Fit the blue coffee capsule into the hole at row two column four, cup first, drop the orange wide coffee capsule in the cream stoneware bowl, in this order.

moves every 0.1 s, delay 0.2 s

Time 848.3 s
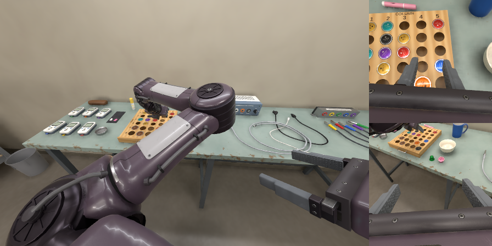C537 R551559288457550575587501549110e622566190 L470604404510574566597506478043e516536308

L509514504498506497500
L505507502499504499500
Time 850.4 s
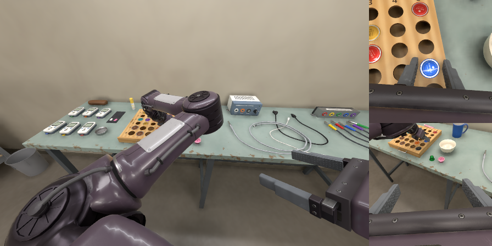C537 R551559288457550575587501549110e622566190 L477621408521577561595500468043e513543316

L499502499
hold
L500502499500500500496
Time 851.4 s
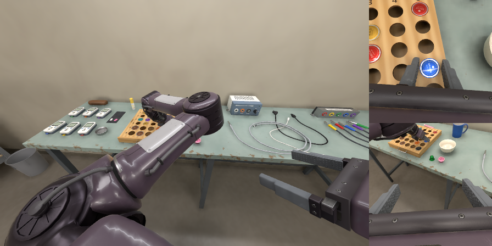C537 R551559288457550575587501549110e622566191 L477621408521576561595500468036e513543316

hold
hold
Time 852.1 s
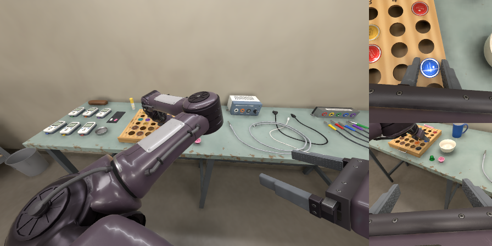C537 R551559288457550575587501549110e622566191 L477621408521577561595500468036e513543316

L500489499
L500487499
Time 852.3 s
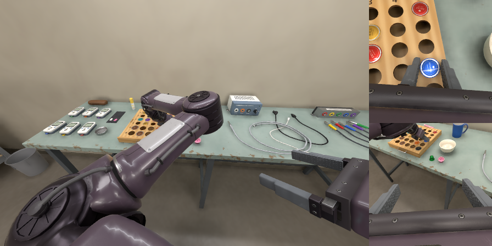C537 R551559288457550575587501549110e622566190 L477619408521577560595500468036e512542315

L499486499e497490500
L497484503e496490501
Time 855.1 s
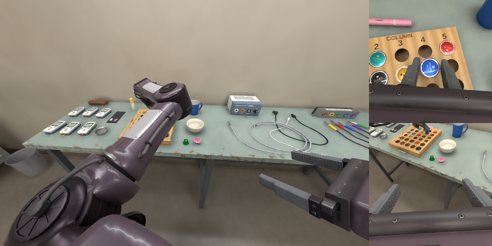C537 R551559288457550575587501549110e622566190 L467615430523577560594499465036e493544330

L500509498
L500506499
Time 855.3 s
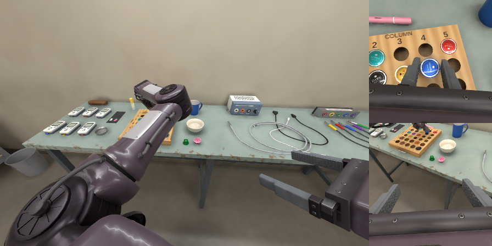C537 R551559288457550575587501549110e622566190 L467618430523577560594499465036e493545330

L500504499
hold
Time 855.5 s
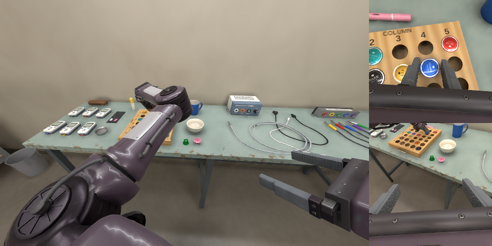C537 R551559288457550575587501549110e622566190 L467620430523577560594499465036e493546331

L500501499
hold
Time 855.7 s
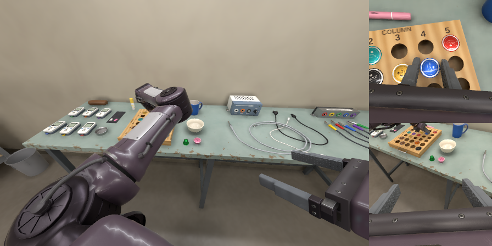C537 R551559288457550575587501549110e622566190 L467621430523577560594499465036e493546331

hold
L500499499500500501510
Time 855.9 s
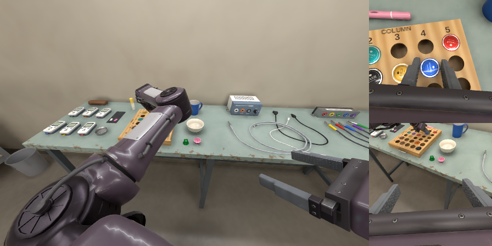C537 R551559288457550575587501549110e622566190 L467621430523576560594499465036e493546331

L500499499500500501507
hold
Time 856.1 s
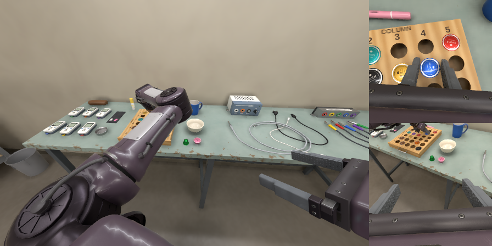C537 R551559288457550575587501549110e622566190 L467621430522577560594500465036e494546331

hold
hold
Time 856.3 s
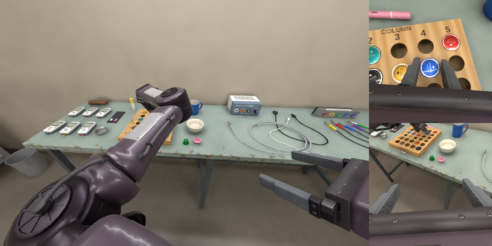C537 R551559288457550575587501549110e622566190 L467621430522577560594500465038e494546331

L499495498
L499491498
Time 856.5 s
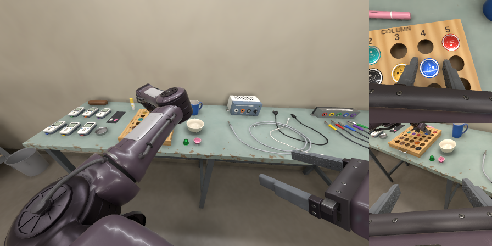C537 R551559288457550575587501549110e622566190 L467621430522577560594500465043e494546331

L500486497
L500483493500500499508
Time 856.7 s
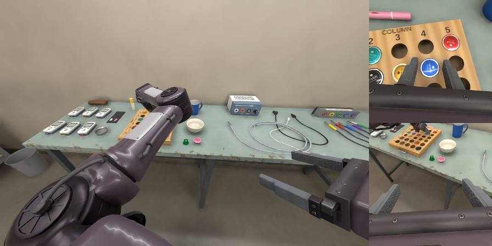C537 R551559288457550575587501549110e622566190 L466619430522577560594500465043e494546330

L499483484500499500500
L498485474500498500500
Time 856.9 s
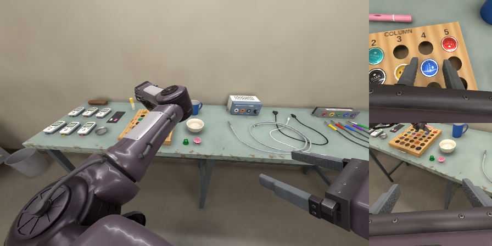C537 R551559288457550575587501549110e622566190 L466616429522577560594500465043e494544330

L497490465500496500500
L496496458500495500500e523491481
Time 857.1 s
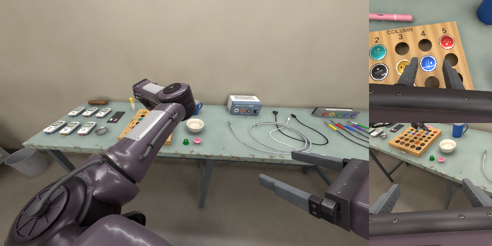C537 R551559288457550575587501549110e622566190 L466613425522577560594500466043e496542328

L496499457500496500500
L496500460500496500500
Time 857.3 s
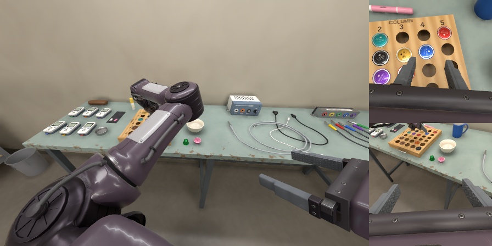C537 R551559288457550575587501549110e622566190 L465612415519576562596500471051e504539322

L496502467500495500500
L497504474499495500500
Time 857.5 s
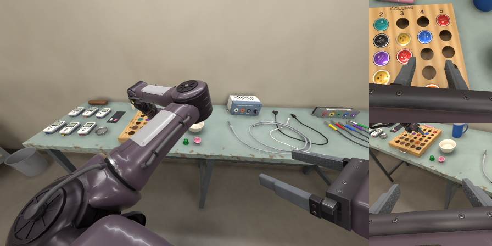C537 R551559288457550575587501549110e622566191 L464611406517576562596500474051e508538318

L498507482499496500500
L499507489
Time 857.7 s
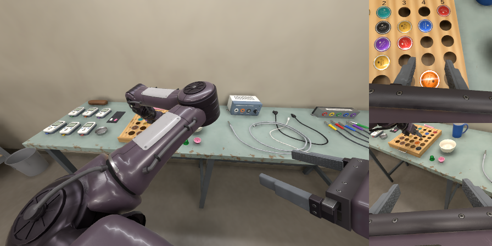C537 R551559288457550575587501549110e622566191 L464612401515576563597500477051e510538317

L499505495500499500500
hold
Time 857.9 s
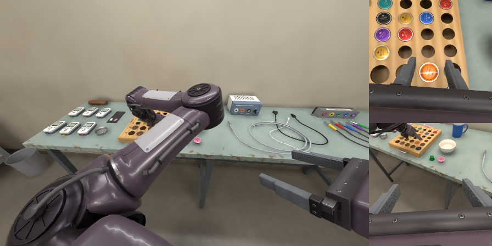C537 R551559288457550575587501549110e622566191 L463614398513577563598500479051e512538314

hold
hold
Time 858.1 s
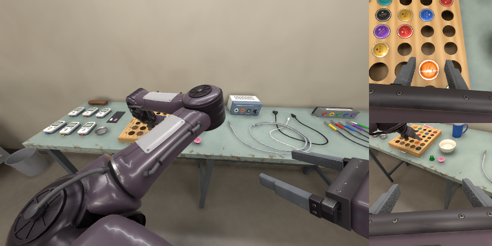C537 R551559288457550575587501549110e622566191 L463615397513577563598500480051e513539314

hold
hold
L499499500
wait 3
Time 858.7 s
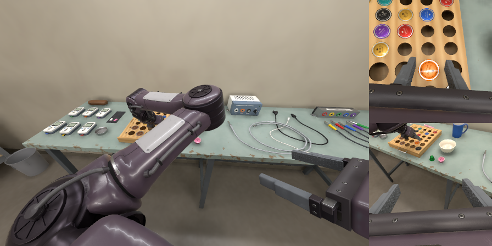C537 R551559288457550575587501549110e622566191 L463615397513577563598500480051e513539314

L499505499
L499510499
L499511499
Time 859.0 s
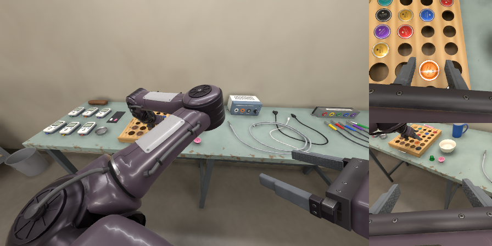C537 R551559288457550575587501549110e622566191 L463615398513576563598500480051e513539314

L500509499
L500507499
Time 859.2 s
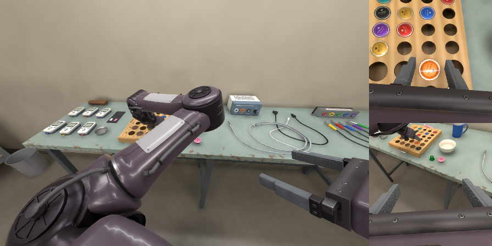C537 R551559288457550575587501549110e622566191 L463617398513577563598500480051e513541315

L499504499
L499503499
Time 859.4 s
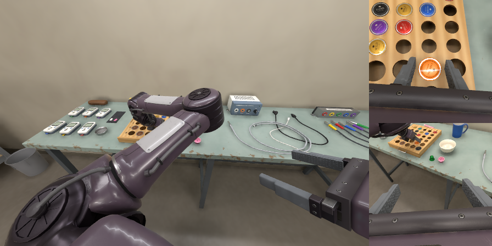C537 R551559288457550575587501549110e622566190 L463620397513577563598500480051e513542315

L500502499
L500502499
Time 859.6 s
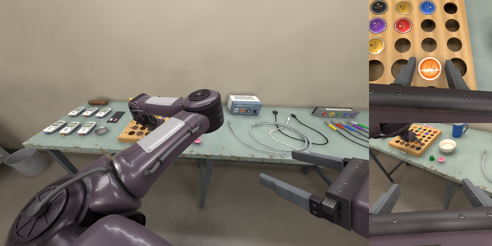C537 R551559288457550575587501549110e622566191 L463620397513577563598500480051e513542315

hold
hold
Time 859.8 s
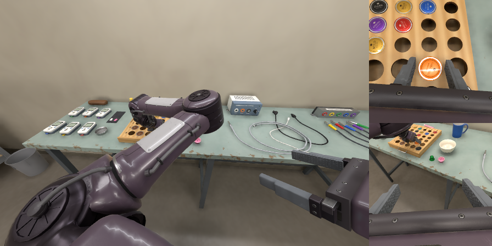C537 R551559288457550575587501549110e622566191 L463621398513576563598500480051e513542315

L500502499499500500496
hold
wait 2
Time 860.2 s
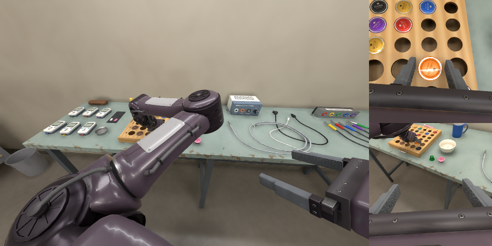C537 R551559288457550575587501549110e622566191 L463621398513576563598500480051e513542316

hold
L499502499500500500496
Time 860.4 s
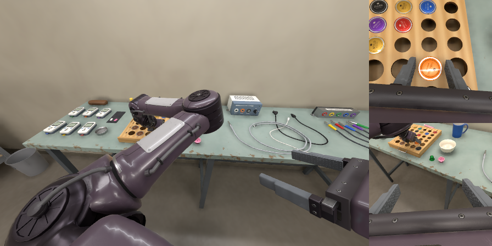C537 R551559288457550575587501549110e622566191 L463621398513576563598500480047e513542316

hold
L499502499499500500496
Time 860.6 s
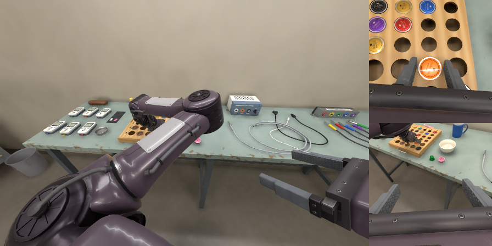C537 R551559288457550575587501549110e622566191 L463621398513576563598500480044e513542316

hold
hold
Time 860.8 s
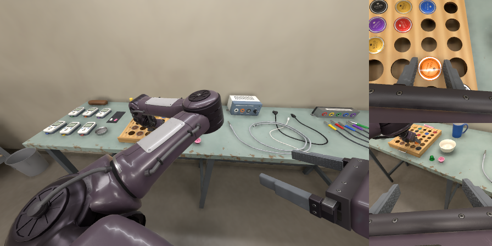C537 R551559288457550575587501549110e622566191 L463621398513576563598500480044e513542316

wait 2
Le498493500
Le493484502
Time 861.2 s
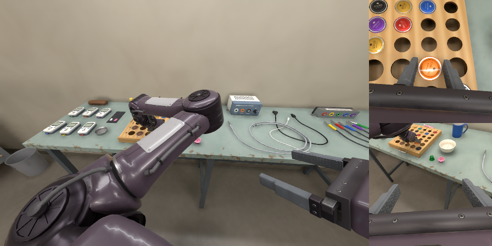C537 R551559288457550575587501549110e622566191 L463621398513577563598500480044e513542316

Le489477502
Le487475502
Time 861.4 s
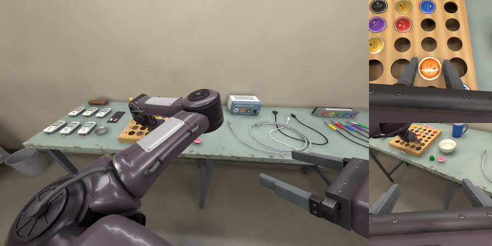C537 R551559288457550575587501549110e622566191 L463621398513577563598500480044e511539316

Le486477502
L499500499e490484501
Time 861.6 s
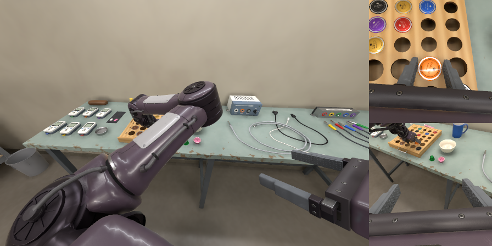C537 R551559288457550575587501549110e622566191 L463621398513577563598500480044e510536316

L499497499e496492499
L499494499
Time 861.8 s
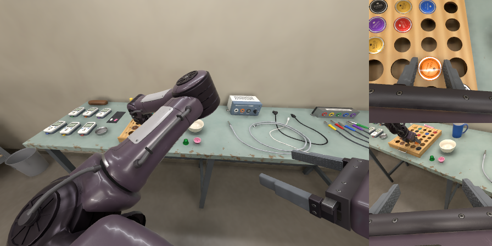C537 R551559288457550575587501549110e622566191 L463621398513577563598500480044e507530317

L499490499
L499489499
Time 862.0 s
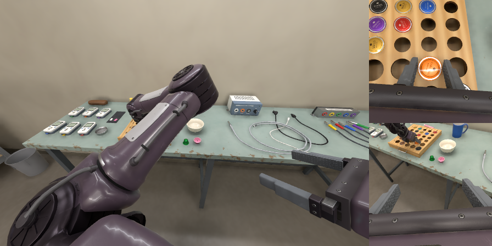C537 R551559288457550575587501549110e622566191 L463620397513577562598500480044e506528316

L500489499
L501485500
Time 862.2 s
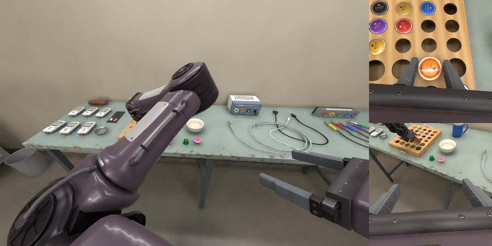C537 R551559288457550575587501549110e622566191 L463618397513577563598500480044e506526315

L504480500
L513478501
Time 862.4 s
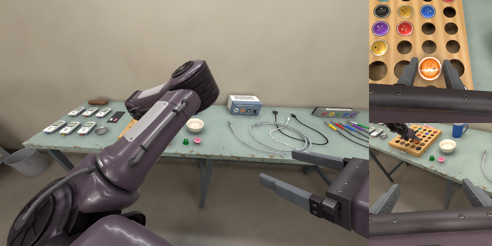C537 R551559288457550575587501549110e622566191 L463616397513577563598500480044e506526315

L523479503
L533485505499501500500
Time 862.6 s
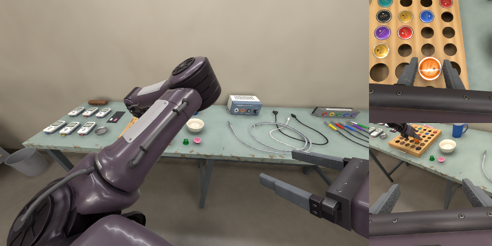C537 R551559288457550575587501549110e622566190 L464612398513577563598500480044e506524313

L542493506497502501500
L546497507495503502500
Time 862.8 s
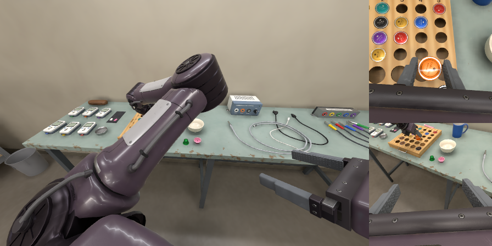C537 R551559288457550575587501549110e622566191 L471607399513577562598500480044e511522307

L546499507493505502500e505498492
L545500507492505502500e496491498
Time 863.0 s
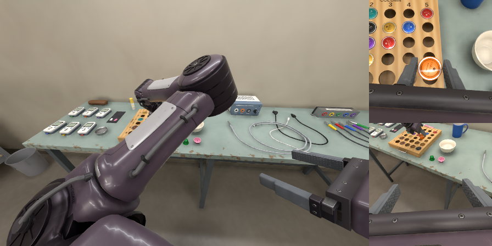C537 R551559288457550575587501549110e622566191 L481606400513579560597500478044e514523303

L544500507493505502500e497495500
L544500506493505502500
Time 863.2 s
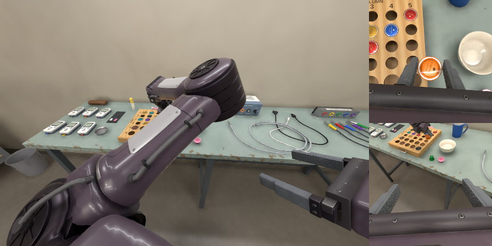C537 R551559288457550575587501549110e622566191 L489606402514582556597501475044e514523302

L543500506493505502500
L537502505493505502500
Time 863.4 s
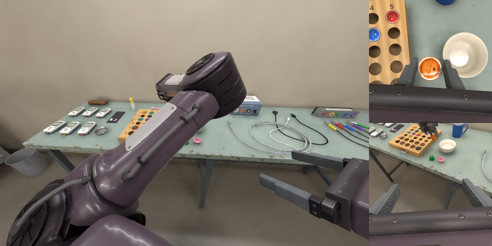C537 R551559288457550575587501549110e622566190 L499606403514585550596501471044e513521302

L530504504493505502500
L521507503494505501500
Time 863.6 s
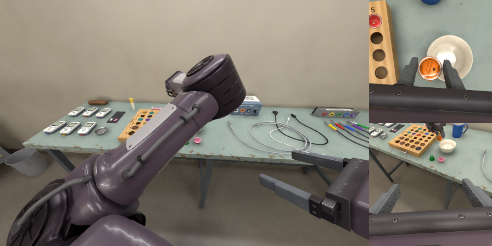C537 R551559288457550575587501549110e622566190 L511606405514589544594501467044e513523304

L512509502495504501500
L506507500497502500500
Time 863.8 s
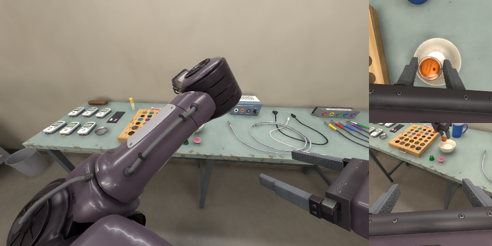C537 R551559288457550575587501549110e622566190 L517608406514591538593501463044e511525307

hold
hold
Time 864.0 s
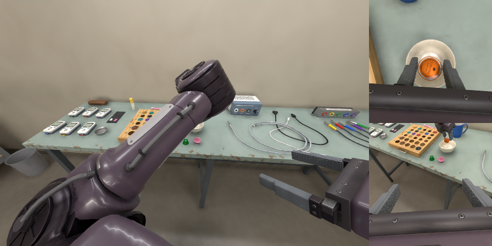C537 R551559288457550575587501549110e622566190 L519610406515593535592500461044e511526309

hold
L498506500
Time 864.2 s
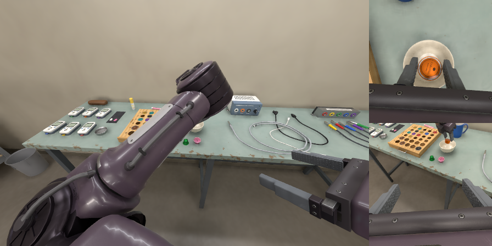C537 R551559288457550575587501549110e622566190 L520610406515593534592500461044e511526309

L497514501
L497519501
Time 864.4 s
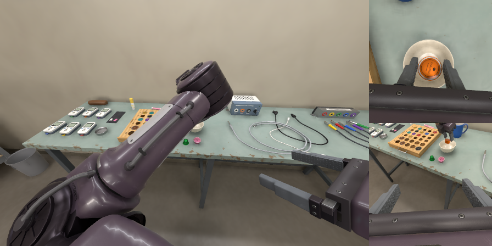C537 R551559288457550575587501549110e622566190 L520610406515593535592500461044e511526310

L499520500
L499518499
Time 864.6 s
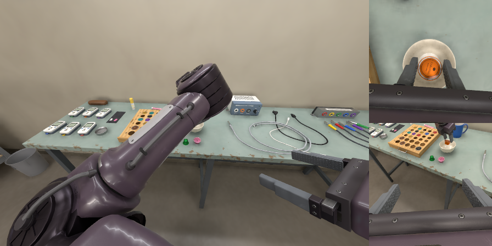C537 R551559288457550575587501549110e622566190 L519614407515593534592500461044e511529311

L499512499500500500511
L499506499
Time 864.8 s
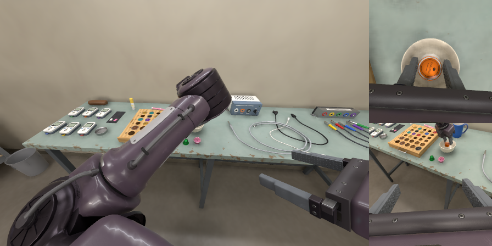C537 R551559288457550575587501549110e622566190 L519619407515593534592500461044e511531311

L499501499
hold
